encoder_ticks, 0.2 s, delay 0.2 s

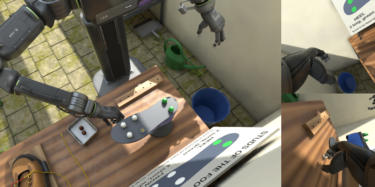R joints 84 70 -115 114 82 -20 -49, 470 -230 54, 44 -6 -90, 13 99 -1, 25, tips 13 20 104, 20 58 105, 6 58 105, -9 34 55, -18 33 50. L joints 140 53 -128 133 76 -76 96, 450 206 286, 0 0 -100, -95 -32 0, 53, tips 13 -7 104, 20 -72 106, 5 -72 105, -8 -34 55, -18 -33 50. Torso joints 701. Base. Camera 762 -245 864, -39 20 -90, 52 86 -4
3008,2845,740,3348,2982,1821,1487,25,13,20,104,20,58,105,6,58,105,-9,34,55,-18,33,50,3637,2645,595,3558,2909,1186,3142,53,13,-7,104,20,-72,106,5,-72,105,-8,-34,55,-18,-33,50,701,0,0,2048

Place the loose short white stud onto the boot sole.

2883,2784,837,3352,2609,1852,1759,25,13,21,105,20,57,105,6,58,105,-9,34,55,-18,33,50,3637,2646,595,3559,2909,1186,3142,53,13,-7,104,20,-72,106,5,-72,105,-8,-35,55,-18,-32,49,701,0,0,2048
